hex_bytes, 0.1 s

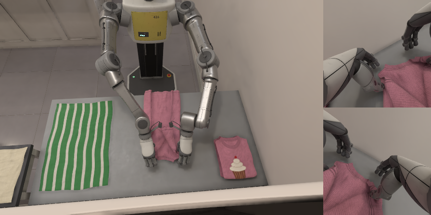R -16 1011 190, 17 97 -19, 7 -21 -98, 57, tips 13 14 134, 25 87 135, 6 88 135, -11 88 131. L 126 1012 200, -14 97 -22, -7 21 98, 57, tips 13 -14 134, 25 -87 135, 7 -87 135, -11 -88 131. Base. Camera 1844, 3 89 45, 100 -3 0

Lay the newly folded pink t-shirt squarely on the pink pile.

7FC7FB7FE80080080071D8008008008008008008008008008008008008018097FE80080080072C800800800800800800800800800800800800800800800
